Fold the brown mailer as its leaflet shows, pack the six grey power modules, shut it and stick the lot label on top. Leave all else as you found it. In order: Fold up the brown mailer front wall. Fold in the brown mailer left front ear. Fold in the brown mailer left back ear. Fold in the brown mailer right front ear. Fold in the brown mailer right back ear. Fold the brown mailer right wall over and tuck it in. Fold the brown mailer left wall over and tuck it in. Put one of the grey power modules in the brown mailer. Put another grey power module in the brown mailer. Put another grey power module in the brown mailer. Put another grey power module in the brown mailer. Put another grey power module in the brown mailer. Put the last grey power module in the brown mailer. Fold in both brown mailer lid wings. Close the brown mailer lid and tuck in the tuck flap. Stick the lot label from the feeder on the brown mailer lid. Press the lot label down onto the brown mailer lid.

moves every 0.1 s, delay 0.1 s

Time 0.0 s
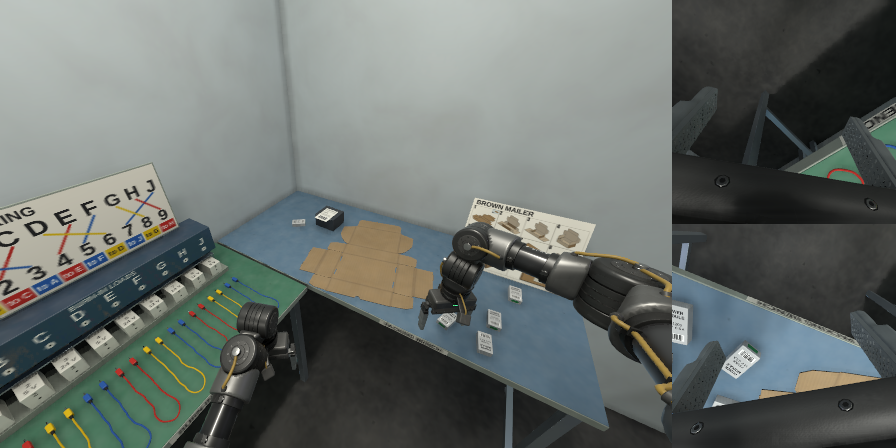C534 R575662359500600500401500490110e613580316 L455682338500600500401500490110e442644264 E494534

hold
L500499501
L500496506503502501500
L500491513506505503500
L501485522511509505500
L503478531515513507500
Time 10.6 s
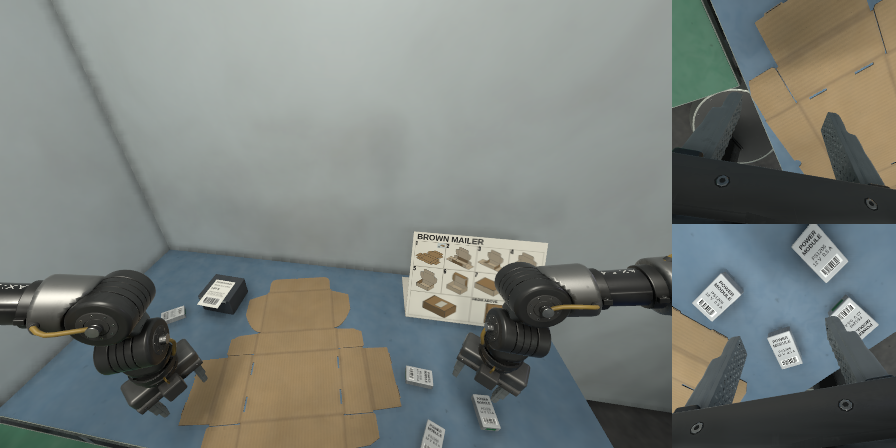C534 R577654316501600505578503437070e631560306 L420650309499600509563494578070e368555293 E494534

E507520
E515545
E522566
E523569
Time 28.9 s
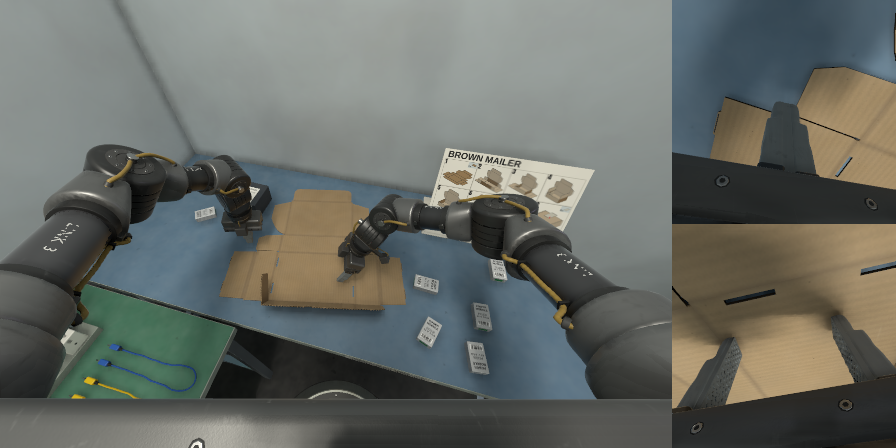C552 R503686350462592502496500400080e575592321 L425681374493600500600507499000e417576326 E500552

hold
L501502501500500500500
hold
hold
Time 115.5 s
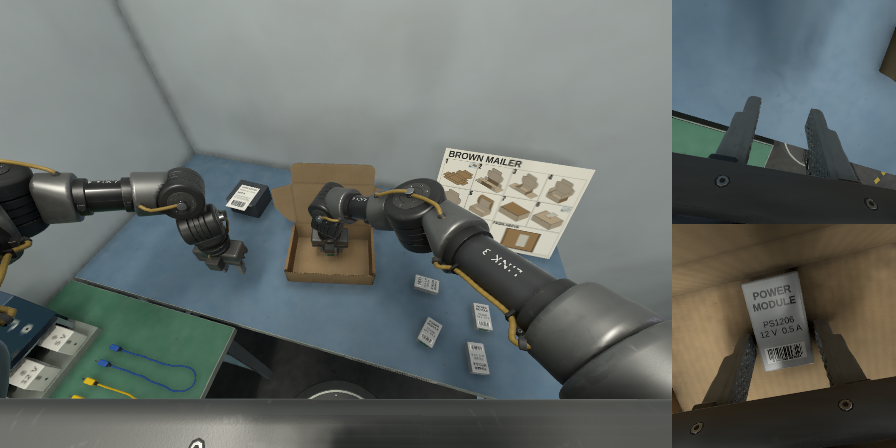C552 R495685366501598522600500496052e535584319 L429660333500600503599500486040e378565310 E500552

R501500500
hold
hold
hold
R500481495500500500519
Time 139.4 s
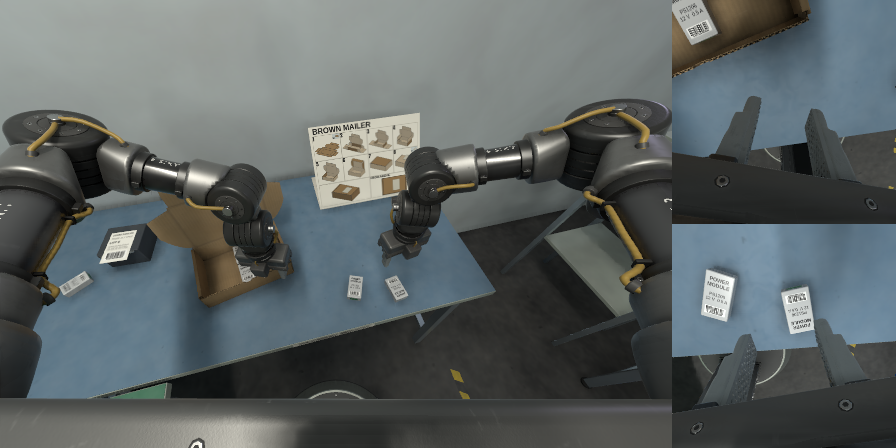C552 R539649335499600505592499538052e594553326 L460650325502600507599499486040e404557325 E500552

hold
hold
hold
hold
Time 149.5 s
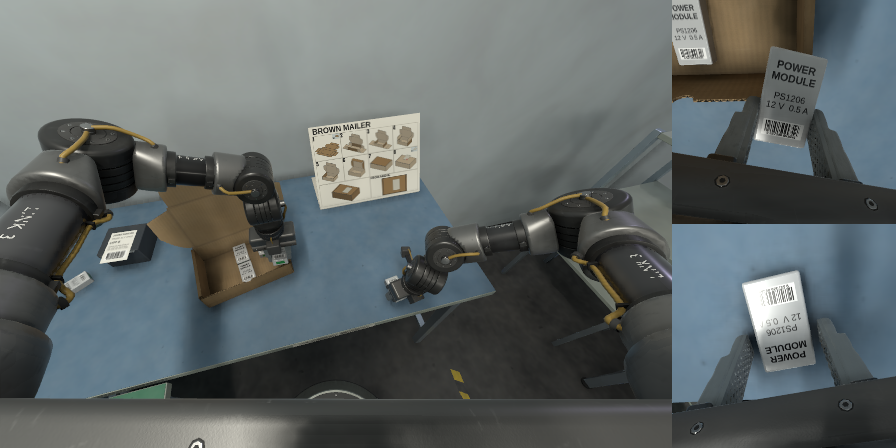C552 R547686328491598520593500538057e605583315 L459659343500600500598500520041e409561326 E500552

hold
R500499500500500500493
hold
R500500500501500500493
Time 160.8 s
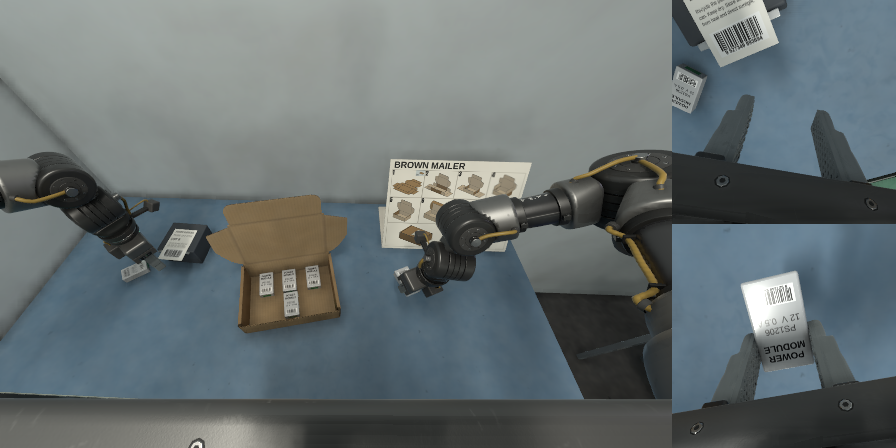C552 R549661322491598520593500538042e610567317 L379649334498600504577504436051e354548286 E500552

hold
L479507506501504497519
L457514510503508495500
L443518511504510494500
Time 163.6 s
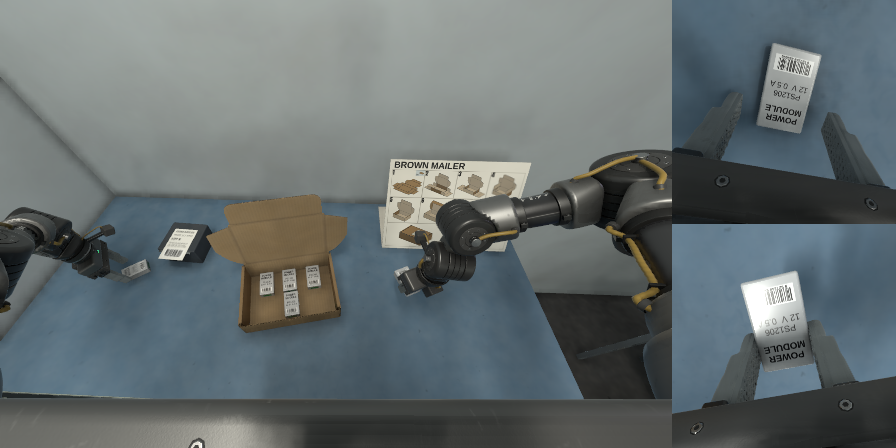C552 R549661322491597521593500538042e610567317 L335682344519597512556499417070e369584295 E500552

hold
hold
L500500500
hold
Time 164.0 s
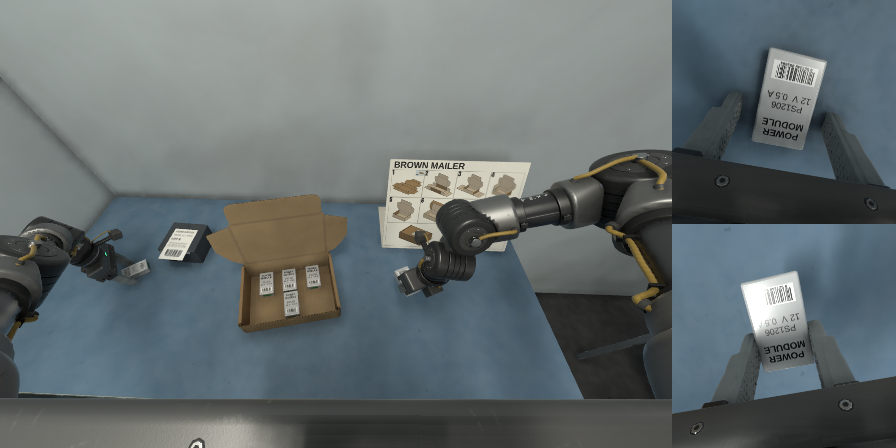C552 R549661322491597521593500538042e610567317 L335687345519597512556500417070e373591295 E500552

hold
L500499500500500500460
L500499500500500500460
L500500499500500500460
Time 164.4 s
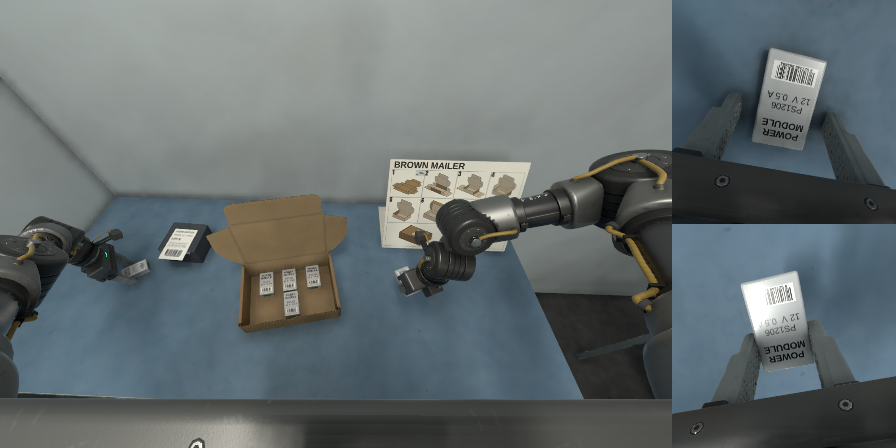C552 R549661322491597521593500538042e610567317 L335687345519597512556500417063e372590295 E500552

L500500499500500500460
L500500500500500500460
L500500500500500500490
L500500500500500500490
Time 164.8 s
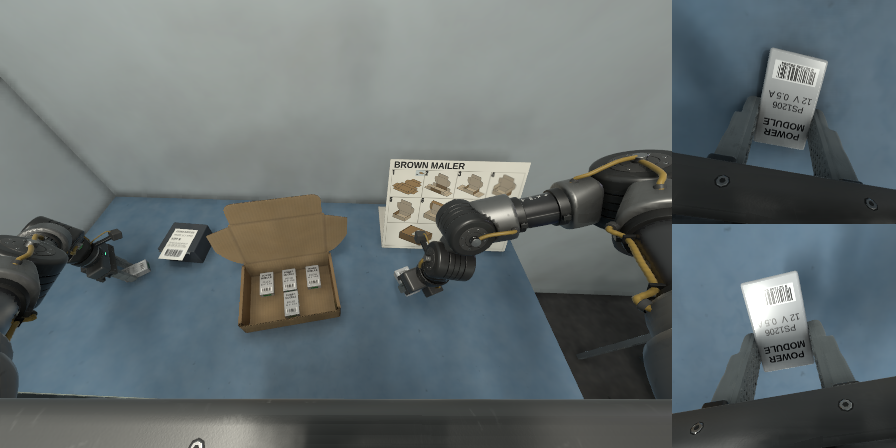C552 R549661322491597521593500538042e610567317 L335687345519597513556500417041e372590295 E500552

L500500500500500500490
hold
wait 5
L501499499
hold
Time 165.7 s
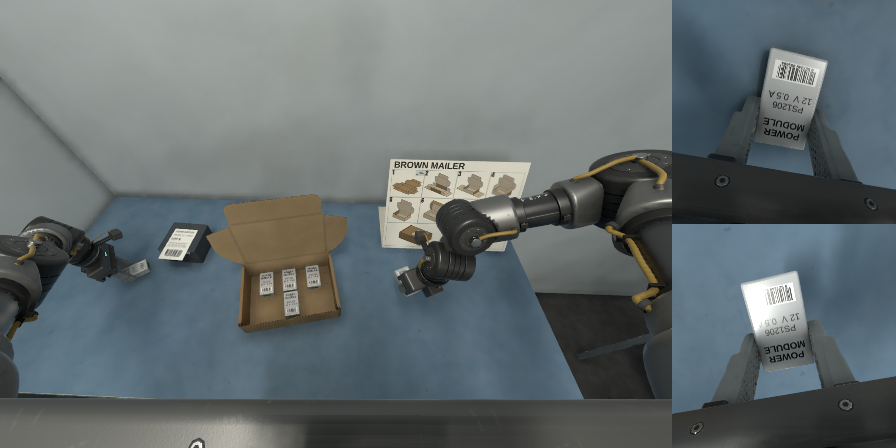C552 R549661322491597521593500538042e610567317 L335687345519597512556500417041e372590295 E500552

hold
hold
L495478498500499500500
L492456495
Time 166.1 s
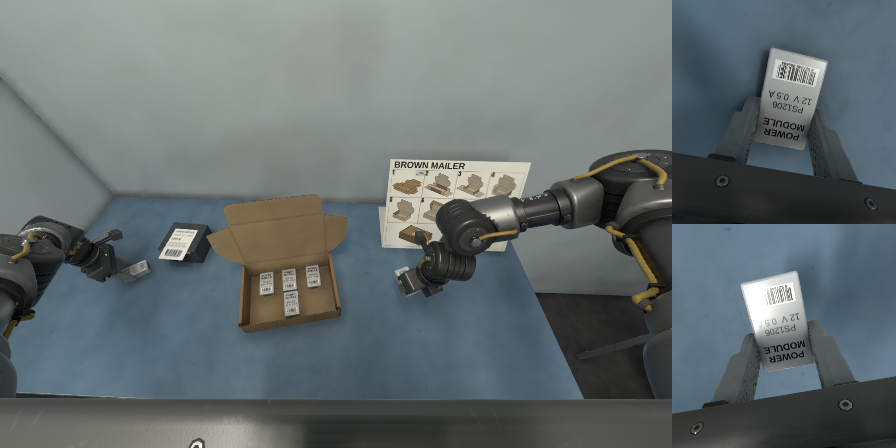C552 R549661322491597521593500538042e610567317 L335684344518597512556500417041e370586295 E500552

L492440491500499500500
L501442488499498500500
L519451487499493500500e466455463
L538462487499489500500
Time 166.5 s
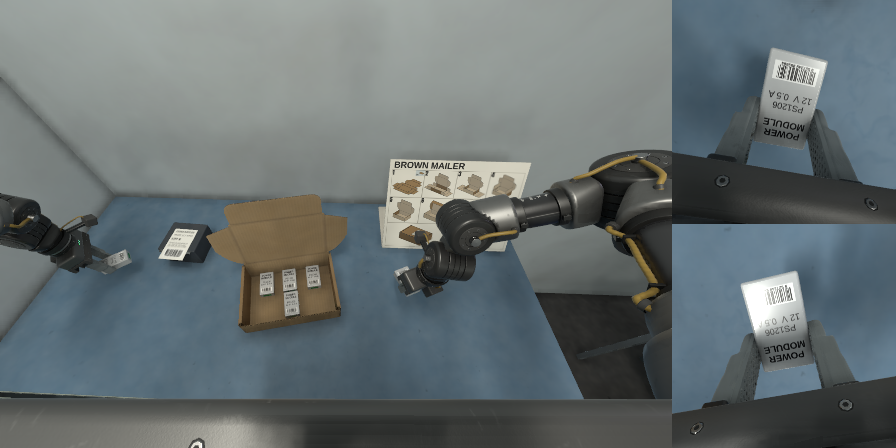C552 R549661322491597521593500538042e610567317 L336663341517598513560500420041e354562285 E500552

L552470487499486501500
L561475487499484501500
L566477486499482501500
L568478486499481501500
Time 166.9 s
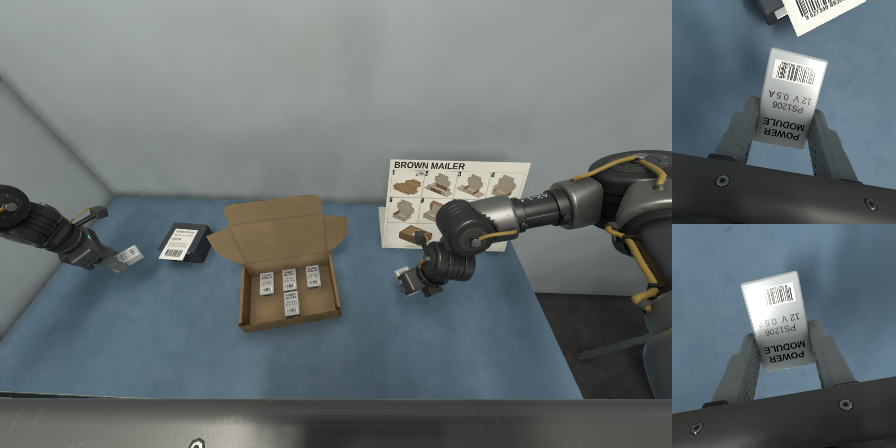C552 R549661322491597521593500538042e610567317 L355653336512598515574501433041e347557272 E500552

L568479486499482501500
L567479486498482501500
L568479485498481501500e509492524
L567479485498481501500
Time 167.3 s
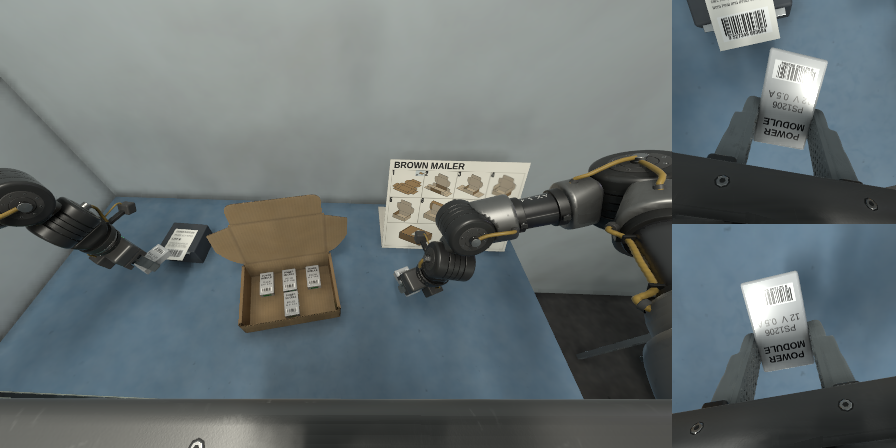C552 R549661322492597521593500538042e610567317 L385644330505599516590502457041e347554273 E500552

L568479485499482502500
Re500498500 L568480486499482502500e533484555
L570483488499482500500e545471564
L571486490498482499500e556465567
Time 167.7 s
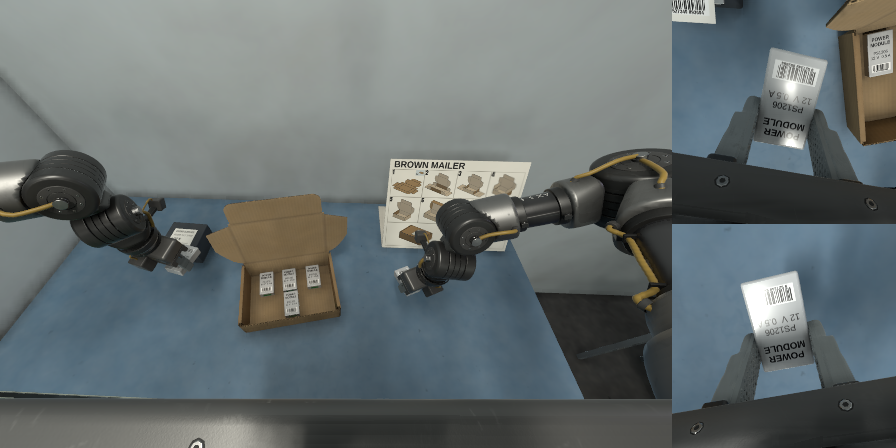C552 R549661322491597521593500538042e610567317 L412636324499599516598504481041e360547294 E500552

L570495491499483498500e564479563
L570506492500483496500e565497555
L559525487502485496500
L545543480503487498500
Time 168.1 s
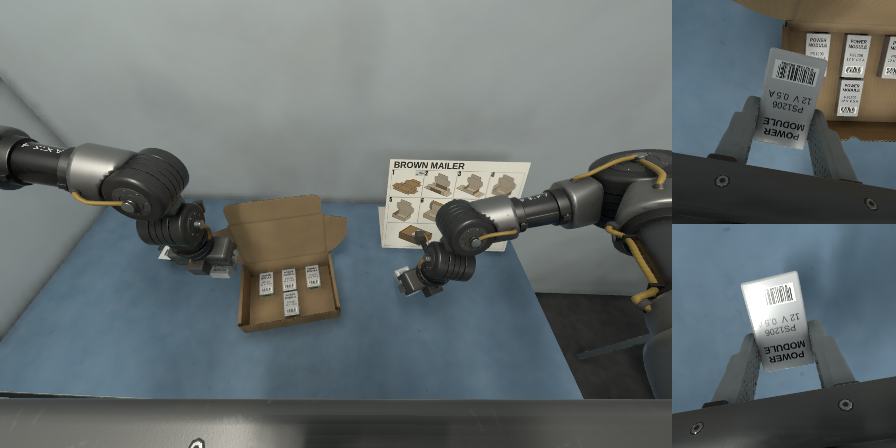C552 R549661322491597521593500538042e609566317 L438638320499599516600500503041e385544316 E500552

L532556474504489500500
L525559472505490500500e560551522
L516542479504493500500e548532513
L508520490e525513506
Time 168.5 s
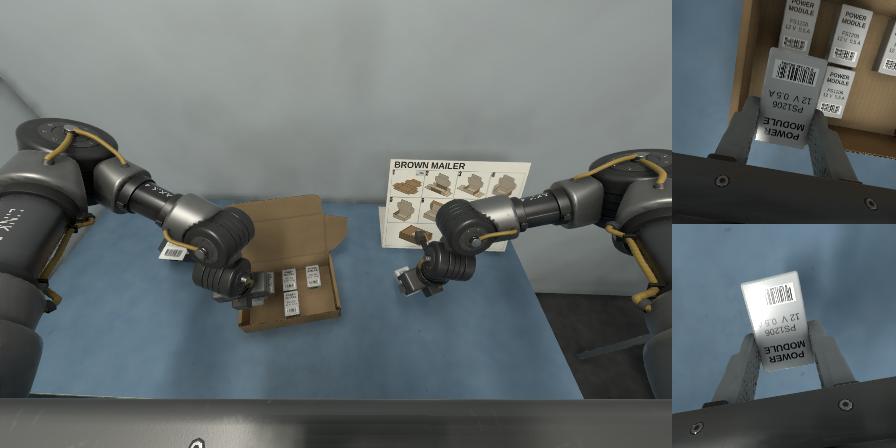C552 R549661322492597521593500538042e610566317 L450659310497598522599500517041e408562326 E500552

Le507500501
hold
hold
hold
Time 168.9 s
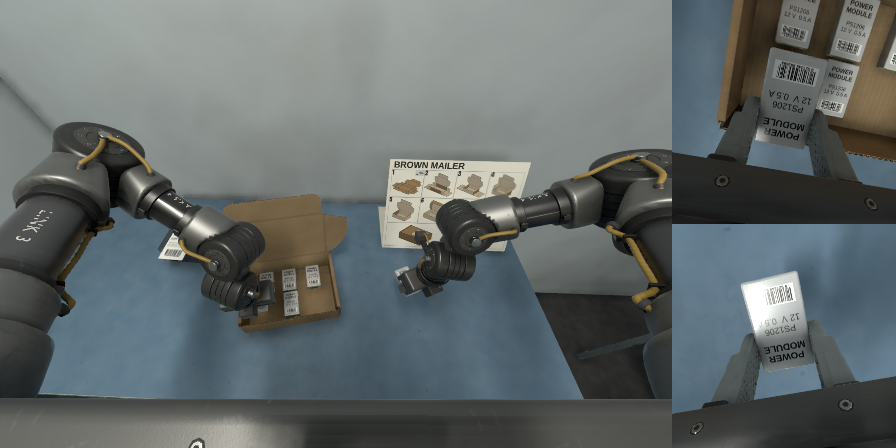C552 R549661322491597521593500538042e610566317 L450660310496598522598500517041e410562326 E500552

L500518498
L500535497
L499541498
L499535501
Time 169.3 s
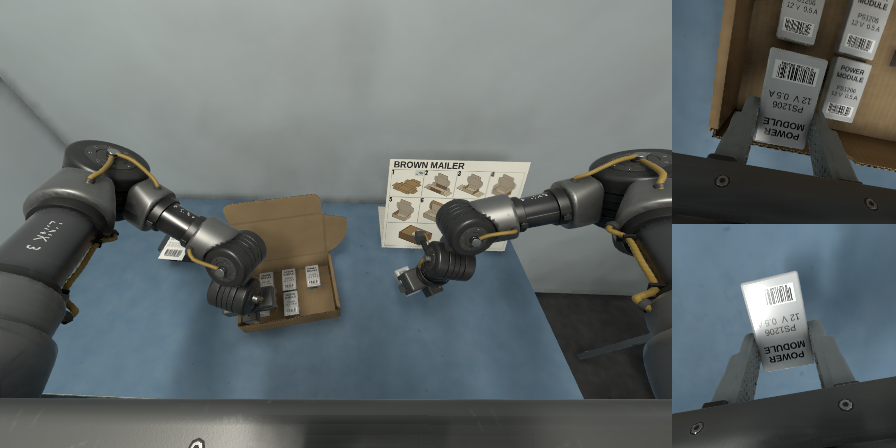C552 R549661322491597521593500538042e610566317 L450669310496598521598500518041e408569325 E500552

L499528503
L499524503e491523488
L500522504e489524487
L499521504e490521488
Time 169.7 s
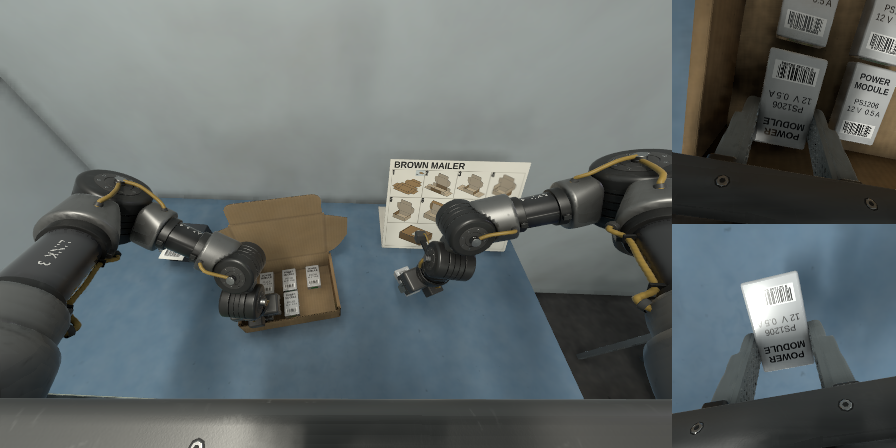C552 R549661322491597521593500538042e610566317 L450681311496598522598500517041e405580321 E500552

L499513503e494511493
Le498504497
hold
hold
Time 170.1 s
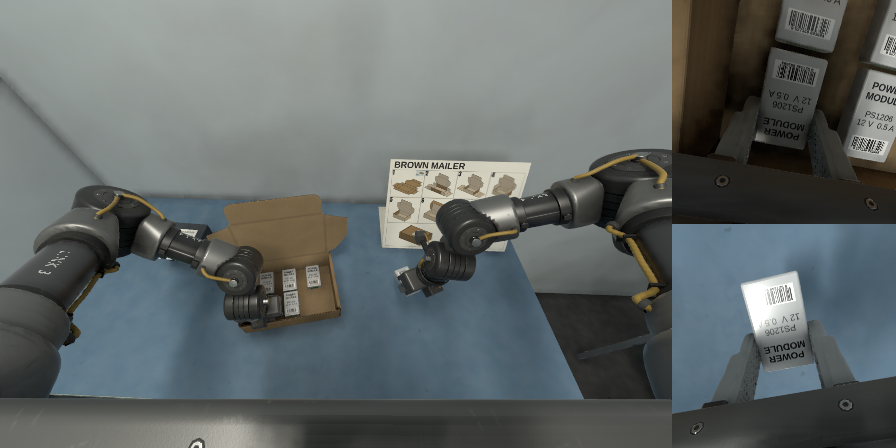C552 R549661322491597521593500538042e610566317 L450685312496598522598500517041e402585318 E500552

hold
hold
L499500500500500500514
L499500500500500500510
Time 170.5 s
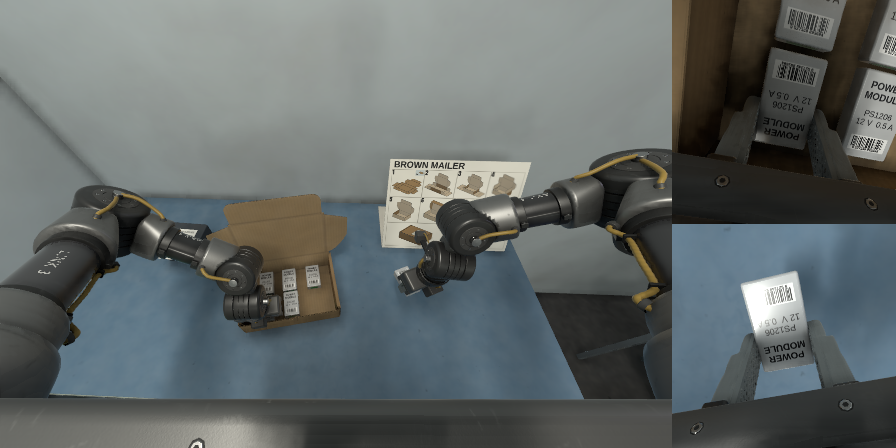C552 R549661322491597521593500538042e610566317 L450685312496598522598500517041e402585318 E500552

L500500500
hold
hold
hold
R475500498500502500500 L501481495
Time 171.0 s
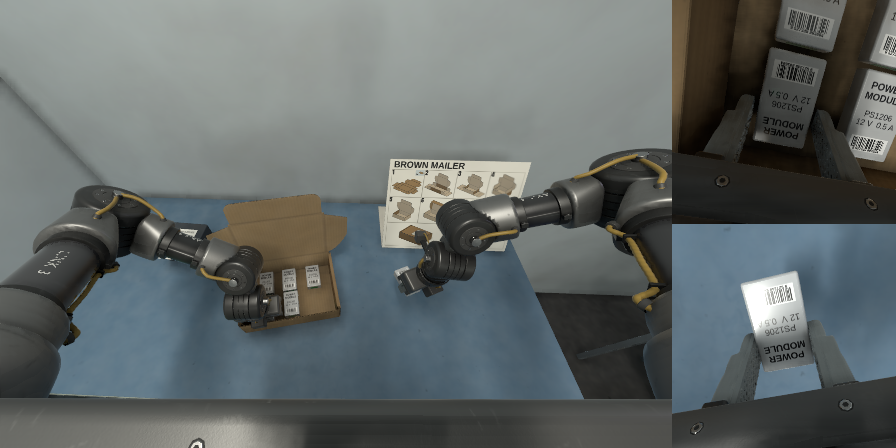C552 R549661322491597521593500538042e610566317 L450685312496598522598500517051e402585318 E500552

R451499495500505500500 L501461492
R435499494500506500500 L500446493
R435499494500506500500 L494444497e515446519
R436499494500506500500e419493516 L480446504499500501500e495437511
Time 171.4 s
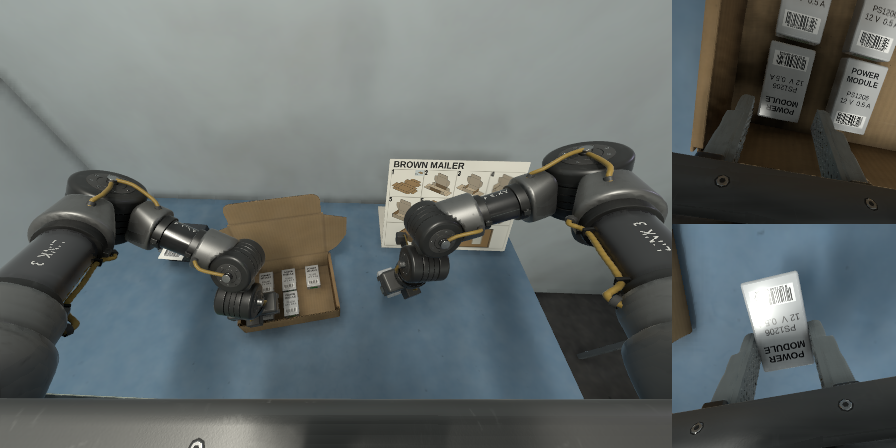C552 R530661320493598521595500532042e584569326 L450670309497598522598499517051e405572323 E500552

R438499494500506500500e418488510 L465450510498500501500e463439494
R438499494500506500500 L452458513497500501500
R436498493500506500500e428494496 L445463514497500500500
R435498493501506500500e428492491 L443466516497500500500
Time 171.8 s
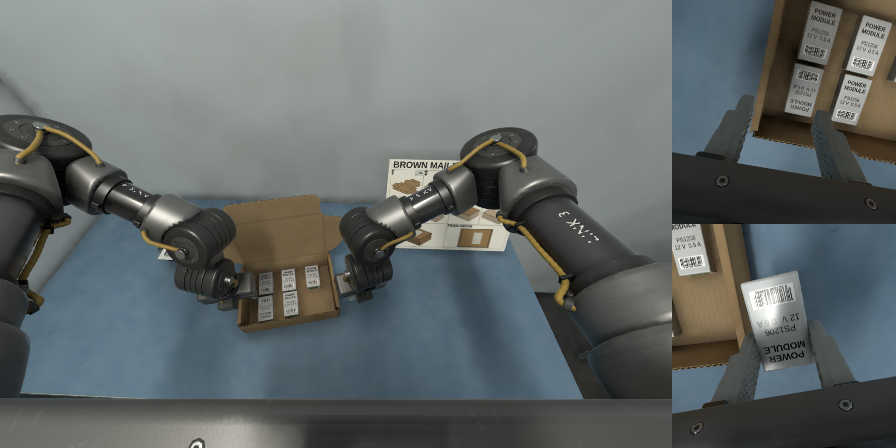C552 R505661318494598521597500524042e553566328 L435651314496598520599501517051e384551316 E500552

R441499495501506500500e437493488 L445466516497500500500
R463499496 L445465517497500501500
R487499498 L450467515497500501500
L469479509
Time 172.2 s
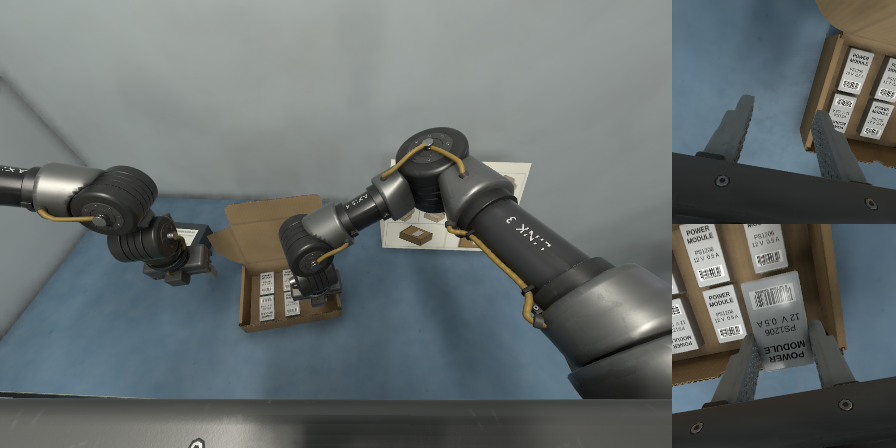C552 R486661316497597522598499517042e537564325 L413638320496599516599501517051e362541295 E500552

L488491504
hold
hold
hold
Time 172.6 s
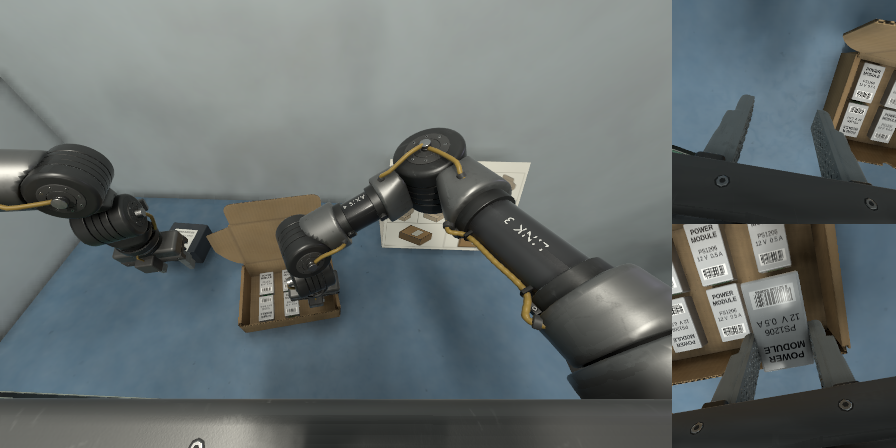C552 R486661316496597522598500517042e536564325 L407634322496599515599502517051e359540292 E500552

R500517498
R501534497
R501541498
R501535501e503531493
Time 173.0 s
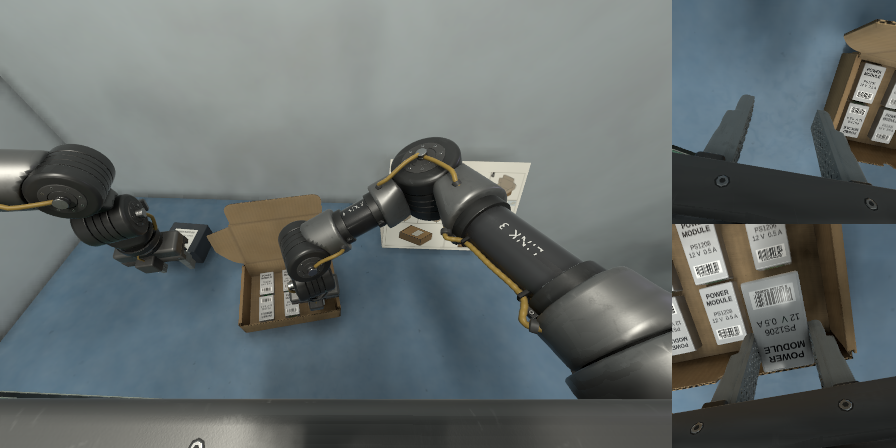C552 R486669316496597522598500517042e536572323 L407634322496599515599502517051e359540292 E500552

R500529503e507531493
R500525503e507526494
R499522504e506524493
R500520504e507523493
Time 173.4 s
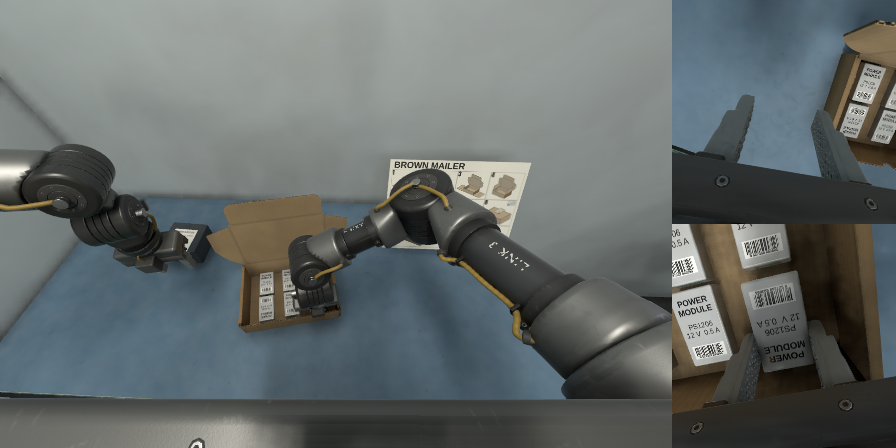C552 R486680317496598522598500517042e538581321 L407634322496599515599502517051e359540292 E500552

R500513503e505516495
Re503507498
R500500500
hold
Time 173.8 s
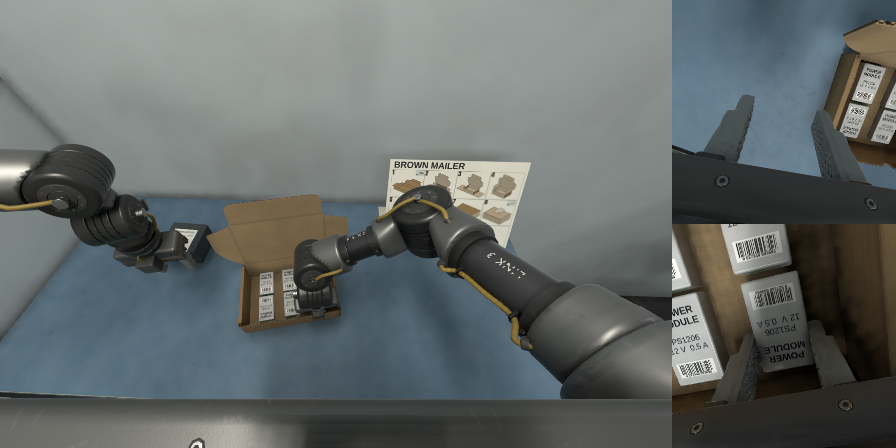C552 R486685318496597522598500517042e540588319 L407634322496599515599502517051e359540292 E500552

hold
R500500500500500500514
R500500500500500500510
hold
hold
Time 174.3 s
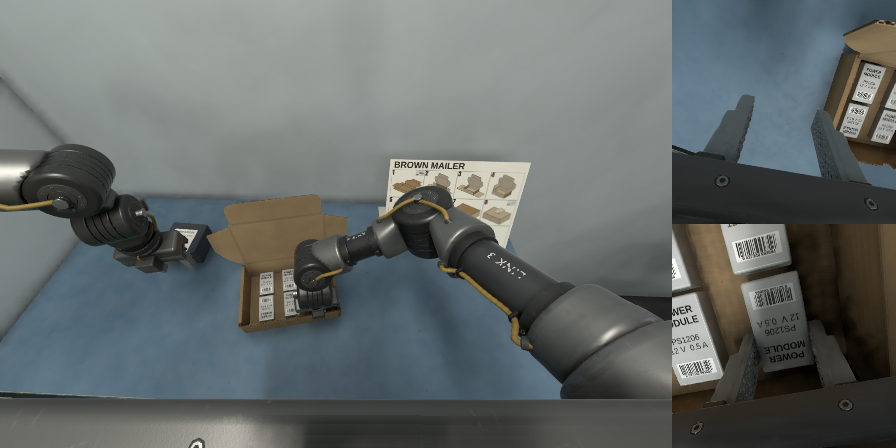C552 R486685318496597522598500517052e540588319 L407634322496599515599502517051e359540292 E500552

hold
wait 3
R501479495500500500519 L502504498492484489519
R502457491 L503507497485468477500
R503441493499500501500e501457515 L502508497481459470500
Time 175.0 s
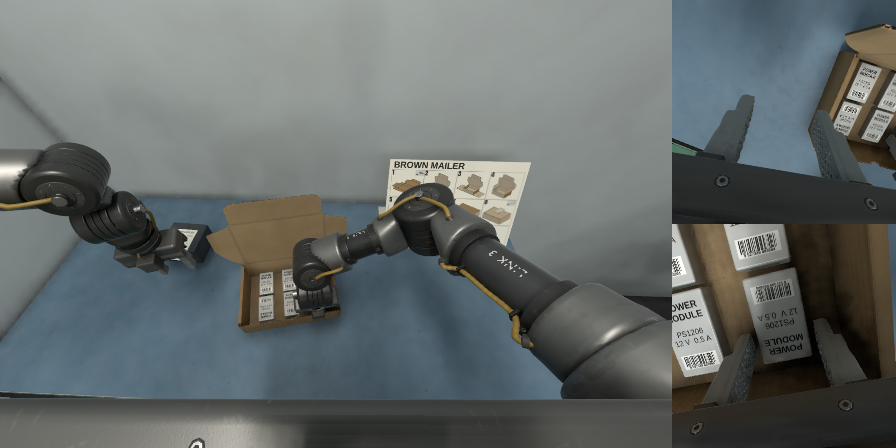C552 R486677316496597522598500518052e539583321 L407635321508600505592491538051e355542287 E500552

R507438498498500501500e504438519 L502507499482459469500
R526443504494500504500e532435522 L503507502481459469500
R545453507489499508500e569451519 L504506506482460470500
R557459511487495511500e603473512 L505505513482460471500
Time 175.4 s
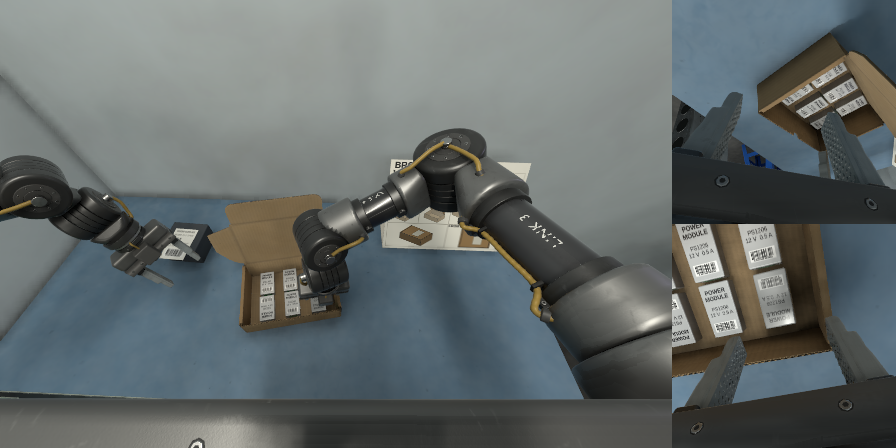C552 R496655317490598515598507518071e554561329 L410638322549587496549476584070e349550275 E500552

R559462515489488513500 L505504521483462472500
R550469519498475516500 L502503532488474481500
R537476523507462518500 L498503542494487491500e511507525
R524485524515454518500 L498503549499496497500e518501538
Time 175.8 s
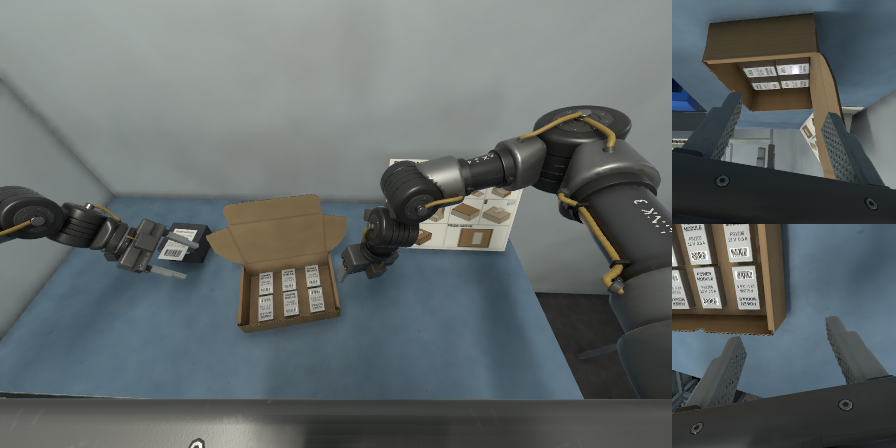C552 R514642324468595504584527547071e595557326 L409639334570571505508485598070e348556276 E500552

R515492524519453517500 L499504550e521503540
R509496522521453517500 L499504550e524505541
R505497520522453517500 L499502546
R503497520523453517500 L499502529
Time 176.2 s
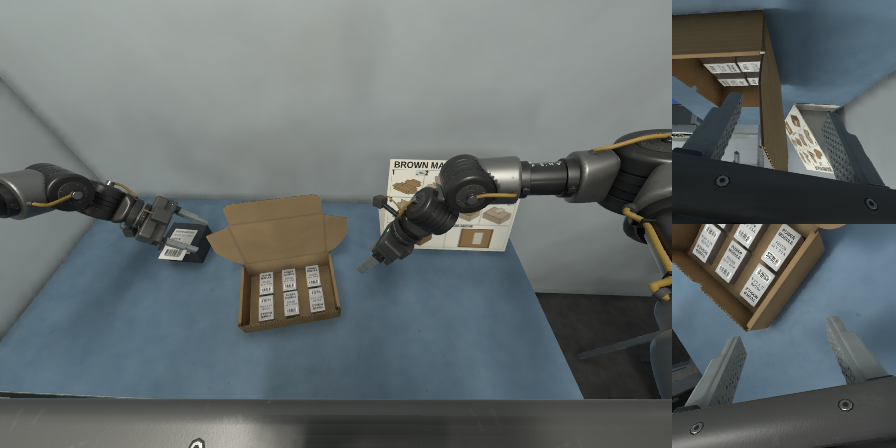C552 R519640333445584499530521593071e613560316 L408641353571570505508485599070e358558291 E500552

R502498521523454516500
R499499527523456516500 L499500500
R496499533520460514500e476494515
R491501541513474509500e465491519
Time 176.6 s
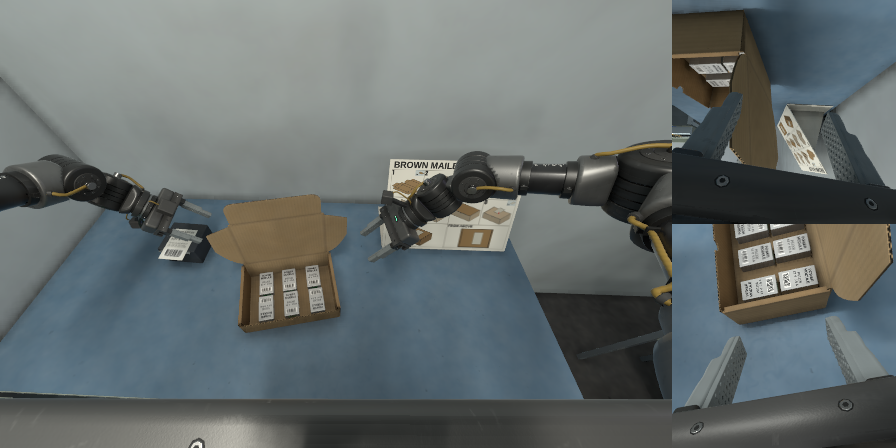C552 R519640344433572485469491595071e610561318 L409641356571571506508484598070e359558294 E500552

R487501546506488504500
R485503546
R485503545
R485503545
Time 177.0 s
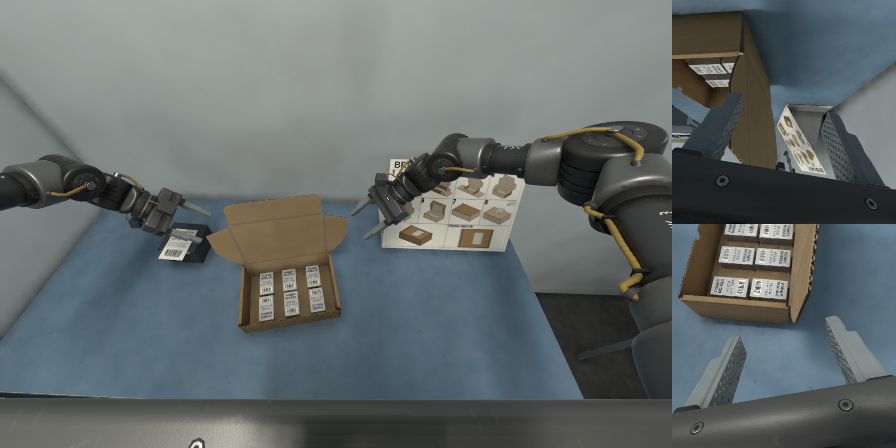C552 R514641362432570481459485590071e594560325 L409641356571571506507484598070e360558293 E500552

R486503543
R491502528
R496501512
hold
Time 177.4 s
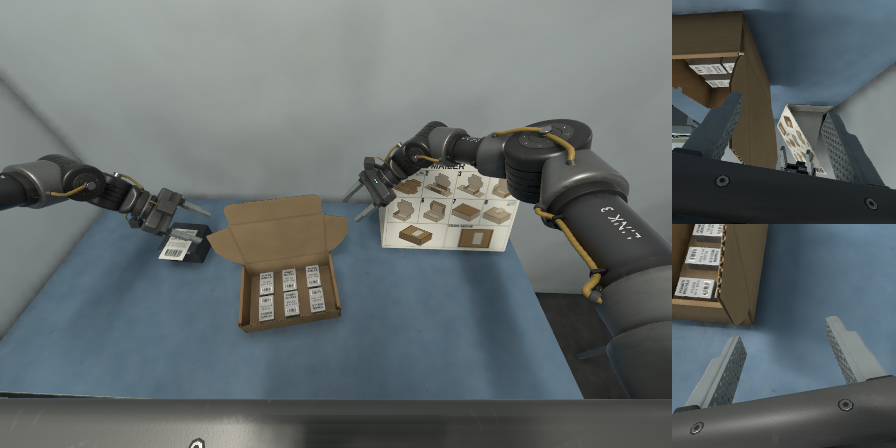C552 R510641374432571481459485590071e580562328 L409641356571570506507484598070e360558293 E500552

hold
hold
hold
R500503491508500502500 L501503492508500501500
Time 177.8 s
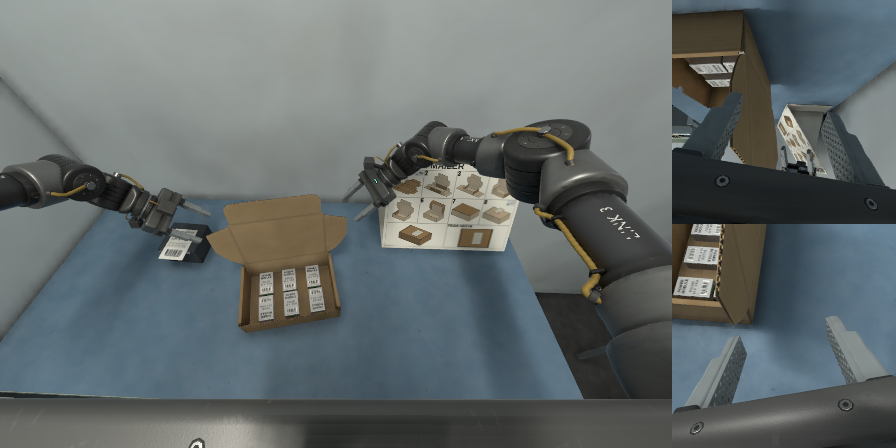C552 R510641374432571481460485590071e579562329 L408641356571571506507484598070e359558293 E500552

R501504482516500503500 L504504483516500502500
R504503476521500504500 L506503476520500503500
R504500475522500504500 L507500475521500504500
R503501476521500504500 L506501477521500504500
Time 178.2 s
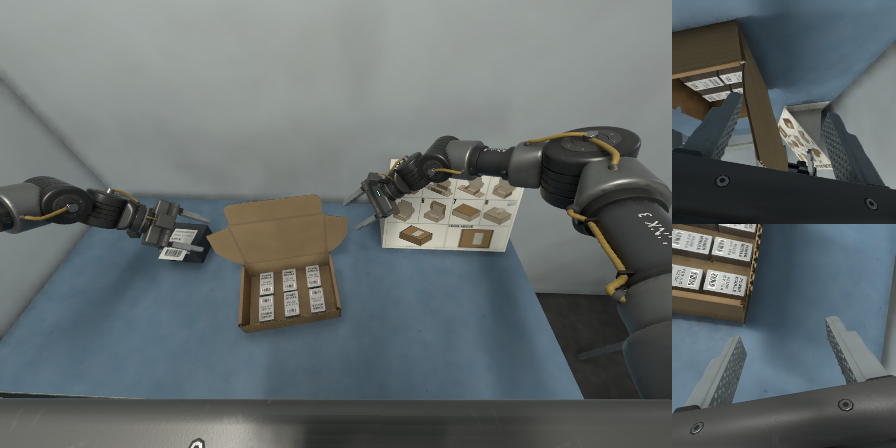C552 R510643366429570499461461583071e598563324 L410642349568570523509461592070e350559279 E500552

R501502478520500504500 L505503479521500503500
R501503478520500504500 L505504479521500503500
R502503477520501504500 L505502478520500503500
R503502475520500504500 L506501476521500503500
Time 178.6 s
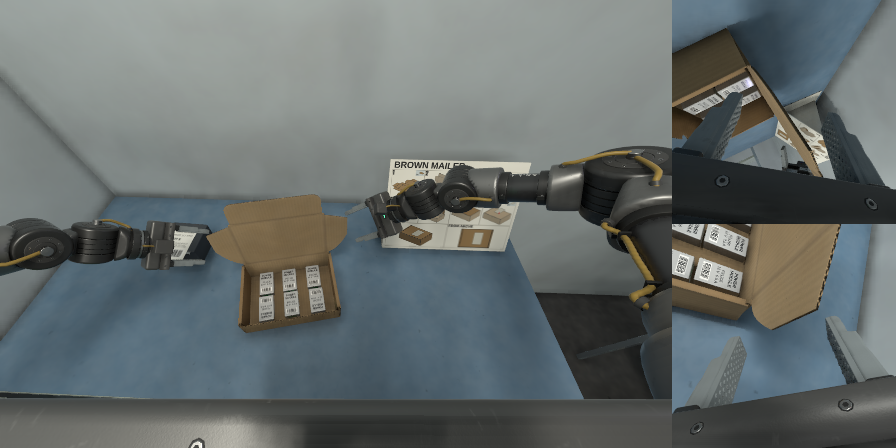C552 R511644357425564519464437569071e611568316 L413644340564564542512437577070e345561264 E500552

R502502475520500504500e514503491 L507501476520500503500
R500501480517500503500e495481507 L505501480517500502500
R499501485513500502500e471463523 L504501486514500502500
R500500492509500501500e466467523 L502502488512500501500
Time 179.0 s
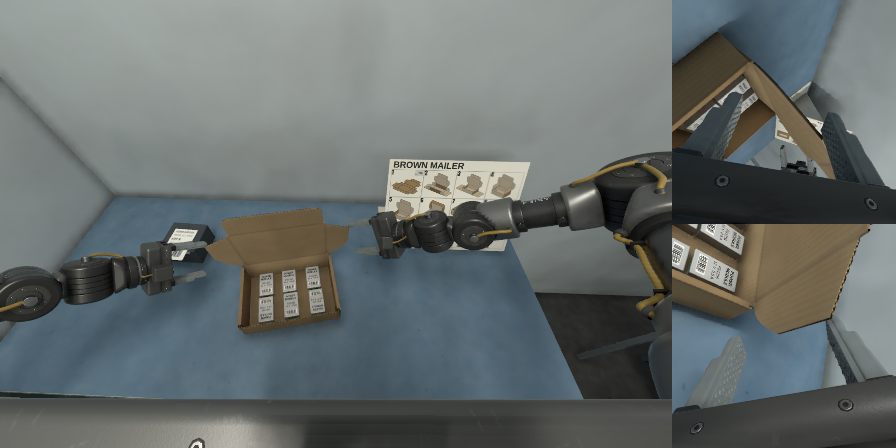C552 R511644349423554533467421552071e610563318 L414644332562554557515421559070e342563256 E500552

R501500496e479481513 L502501490509500501500
Re492496504 L502500493505500501500
L503499497
hold
